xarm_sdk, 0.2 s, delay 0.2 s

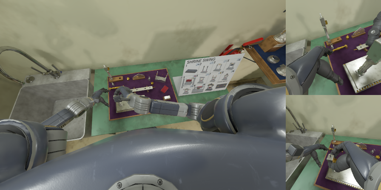R 323 118 204, 1 66 -76, 100 -3 -2, 20, tips 16 28 125, 24 62 126, 6 63 125, -10 42 56, -22 42 51. L 374 206 96, 0 -42 -91, -100 -1 0, 96, tips 15 12 123, 21 -106 124, 4 -106 125, -13 -107 122, -28 -104 102. Base. Head -9 67. Camera 89 -8 751, 38 -6 -92, -15 -99 0
right.set_servo_cartesian([323.4, 118.4, 204.2, -178.8, -40.9, 87.6])
right.set_gripper_position(174)
right.move_thumb(15.8, 27.6, 124.7)
right.move_index(23.7, 62.0, 125.8)
right.move_middle(6.5, 62.5, 124.8)
right.move_ring(-9.8, 42.2, 56.0)
right.move_little(-21.8, 41.8, 50.7)
left.set_servo_cartesian([373.7, 206.1, 96.1, 179.9, -25.0, -89.5])
left.set_gripper_position(850)
left.move_thumb(15.1, 12.1, 123.0)
left.move_index(21.1, -105.7, 124.2)
left.move_middle(4.0, -106.3, 125.3)
left.move_ring(-12.5, -106.9, 121.6)
left.move_little(-28.1, -104.4, 102.2)
base.move(0.0, 0.0, 0.0)
head.move(-8.8, 67.3)

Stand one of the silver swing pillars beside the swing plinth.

right.set_servo_cartesian([323.0, 118.5, 202.7, -178.6, -40.8, 87.5])
right.set_gripper_position(340)
right.move_thumb(15.8, 19.9, 124.6)
right.move_index(23.6, 74.2, 125.6)
right.move_middle(6.5, 73.8, 125.7)
right.move_ring(-9.8, 39.2, 58.9)
right.move_little(-20.8, 38.8, 53.8)
left.set_servo_cartesian([373.8, 206.3, 96.1, 179.9, -25.0, -89.5])
left.move_thumb(15.0, 12.1, 123.0)
head.move(-8.8, 67.2)
